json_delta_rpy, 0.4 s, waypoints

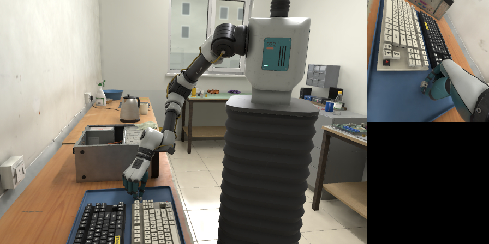R 226 -443 20, 1 0 -100, 98 -19 1, 4, tips 15 32 125, 16 60 126, 7 43 74, -10 41 65, -22 40 59. Base. Camera 1072 -59 529, -94 -25 -24, -26 97 3

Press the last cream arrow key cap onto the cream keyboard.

{"arm": {"position": {"x": -0.5, "y": 0.5, "z": 2.2}, "rotation": {"roll": 0.1, "pitch": 0.4, "yaw": 0.5}, "grip": 0.00, "thumb": {"thumb_x": 2.0, "thumb_y": 18.2, "thumb_z": -6.5}, "index": {"index_x": 3.1, "index_y": -20.6, "index_z": -8.3}, "middle": {"middle_x": 0.0, "middle_y": 0.1, "middle_z": -4.1}, "ring": {"ring_x": 0.0, "ring_y": 0.0, "ring_z": -3.0}, "little": {"little_x": 1.0, "little_y": 0.0, "little_z": -3.0}}, "base": {"forward": 0.1, "left": 0.0, "turn_left": 0.0}}
